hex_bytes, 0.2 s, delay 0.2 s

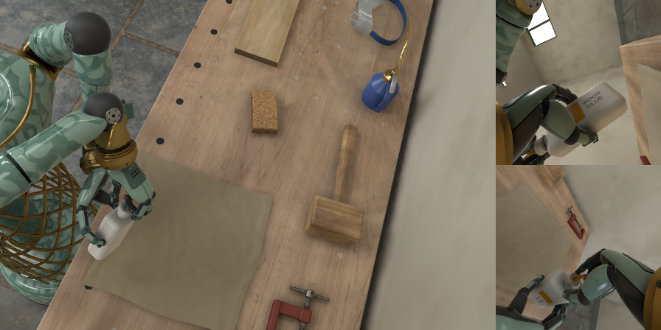R -86 820 283, -33 92 -22, 80 14 -58, 19, tips 13 18 104, 13 61 105, 6 37 64. L -113 901 265, 64 34 -69, 57 39 72, 56, tips 13 -6 104, 18 -74 105, 3 -74 105. Camera 1039, 14 90 42, 99 -16 0

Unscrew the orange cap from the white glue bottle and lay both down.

80C7FD7EC7FD7E7805BAE8008008008008008008008008008008008008008008007C8800800800800800800800800800
